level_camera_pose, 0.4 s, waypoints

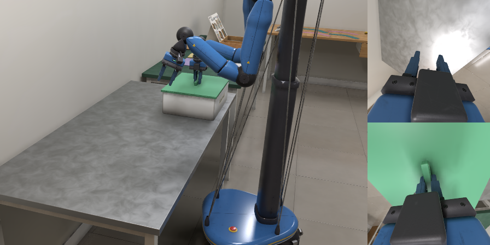R 106 657 2212, 0 100 1, -96 0 29, 16. L -65 521 1753, -37 93 0, 93 37 0, 45. Base. Camera 1612, 2 38 92, 100 -4 0
R526664803500600501404500529016 L484630688463593500593537500045 B500500500

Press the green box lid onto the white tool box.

R526666803501600501404500529000
